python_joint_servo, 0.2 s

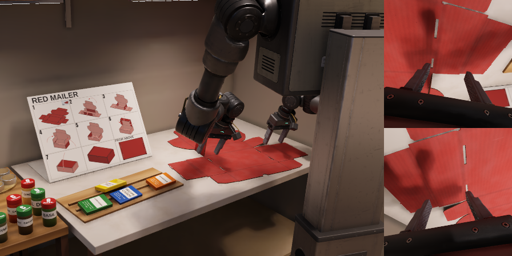R joints 20 3 -10 74 -39 -71 38, 575 -161 51, 30 14 -95, -20 98 8, 70. L joints 22 9 -40 83 -29 -91 76, 512 145 58, 27 26 -93, -20 96 21, 70. Torso joints 926. Base. Camera -1028 741 741, 89 -30 -34, -31 -95 5
right.servo_j([0.351, 0.061, -0.177, 1.297, -0.677, -1.240, 0.655])
right.gripper.move(0.070)
left.servo_j([0.385, 0.156, -0.705, 1.445, -0.510, -1.594, 1.332])
left.gripper.move(0.070)
torso.move(0.926)
base.move(0.000, 0.000, 0.000)

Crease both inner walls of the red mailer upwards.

right.servo_j([0.340, 0.105, -0.083, 1.286, -0.748, -1.218, 0.621])
left.servo_j([0.239, 0.238, -0.534, 1.592, -0.553, -1.501, 1.263])
